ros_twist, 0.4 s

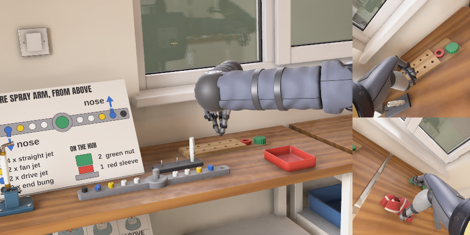R 559 -155 1052, 0 0 -100, 100 0 0, 96, tips 15 -12 123, 21 106 124, 4 106 125, -13 107 122, -28 104 102. L 658 376 890, 0 1 -100, -99 -16 0, 6, tips 15 -37 124, 24 -56 126, 6 -59 125, -10 -41 56, -22 -41 51. Base. Camera -806 761 1314, 96 -16 -24, -18 -98 -6

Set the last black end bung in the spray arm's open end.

right_twist: {linear: {x: 0.000, y: 0.000, z: 0.000}, angular: {x: 0.00, y: 0.00, z: 0.00}}
right_gripper: {position: 0.096}
right_thumb: {thumb_x: 0.000, thumb_y: 0.000, thumb_z: 0.000}
right_index: {index_x: 0.000, index_y: 0.000, index_z: 0.000}
right_middle: {middle_x: 0.000, middle_y: 0.000, middle_z: 0.000}
right_ring: {ring_x: 0.000, ring_y: 0.000, ring_z: 0.000}
right_little: {little_x: 0.000, little_y: 0.000, little_z: 0.000}
left_twist: {linear: {x: -0.149, y: 0.060, z: 0.000}, angular: {x: -0.01, y: 0.02, z: -0.73}}
left_gripper: {position: 0.000}
left_thumb: {thumb_x: 0.000, thumb_y: 0.000, thumb_z: 0.000}
left_index: {index_x: 0.000, index_y: 0.000, index_z: 0.000}
left_middle: {middle_x: 0.000, middle_y: 0.000, middle_z: 0.000}
left_ring: {ring_x: 0.001, ring_y: -0.004, ring_z: -0.002}
left_little: {little_x: 0.000, little_y: 0.000, little_z: 0.000}
cmd_vel: {linear: {x: 0.000, y: 0.000}, angular: {z: 0.000}}
